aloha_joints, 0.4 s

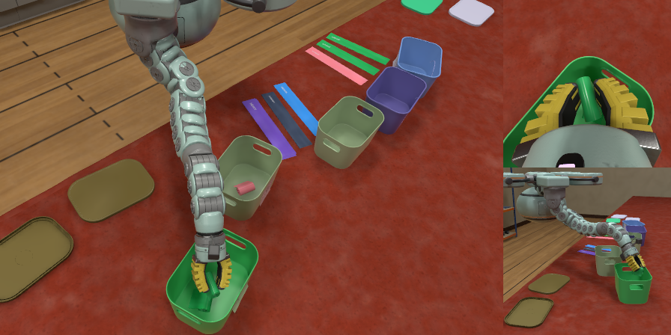R joints 122 -21 -24 -9 14 20 0, 815 201 167, 69 11 -71, 28 -95 12, 20. Torso joints 572. Camera 1215 203 1099, -63 7 -78, -1 100 10
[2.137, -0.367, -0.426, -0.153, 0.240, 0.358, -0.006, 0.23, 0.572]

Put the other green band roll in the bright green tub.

[2.149, -0.366, -0.357, -0.101, 0.112, 0.330, 0.141, 0.21, 0.572]
